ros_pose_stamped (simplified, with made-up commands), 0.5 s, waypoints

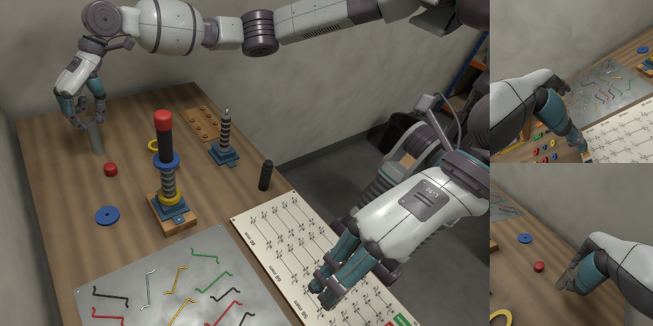R 796 -532 110, -4 14 -99, 95 30 0, 14, tips 21 34 153, 23 82 155, 9 54 91. L 584 143 255, 0 0 -100, -100 0 0, 119, tips 21 13 152, 30 -130 154, 6 -130 154. Base. Camera 874 216 644, -46 -56 -69, -83 55 11
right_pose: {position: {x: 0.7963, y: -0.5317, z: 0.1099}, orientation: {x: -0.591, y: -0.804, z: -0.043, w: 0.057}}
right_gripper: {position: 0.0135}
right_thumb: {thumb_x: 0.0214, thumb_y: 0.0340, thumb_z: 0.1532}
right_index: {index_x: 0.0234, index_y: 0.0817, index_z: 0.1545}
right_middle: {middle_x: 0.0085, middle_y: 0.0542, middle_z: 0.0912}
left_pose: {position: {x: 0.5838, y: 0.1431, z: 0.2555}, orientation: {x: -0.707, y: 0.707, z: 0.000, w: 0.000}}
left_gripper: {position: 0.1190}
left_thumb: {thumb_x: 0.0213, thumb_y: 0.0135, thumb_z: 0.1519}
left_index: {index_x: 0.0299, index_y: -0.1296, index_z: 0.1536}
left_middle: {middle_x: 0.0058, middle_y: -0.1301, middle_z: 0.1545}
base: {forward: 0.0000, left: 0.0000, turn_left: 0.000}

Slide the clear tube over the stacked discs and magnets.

right_pose: {position: {x: 0.7851, y: -0.5271, z: 0.1273}, orientation: {x: -0.591, y: -0.804, z: -0.043, w: 0.057}}
right_gripper: {position: 0.0000}
right_thumb: {thumb_x: 0.0225, thumb_y: 0.0485, thumb_z: 0.1501}
right_index: {index_x: 0.0251, index_y: 0.0694, index_z: 0.1508}
right_middle: {middle_x: 0.0086, middle_y: 0.0540, middle_z: 0.0833}
left_pose: {position: {x: 0.5840, y: 0.1433, z: 0.2557}, orientation: {x: -0.707, y: 0.707, z: 0.000, w: 0.000}}
base: {forward: 0.0000, left: -0.0001, turn_left: 0.000}
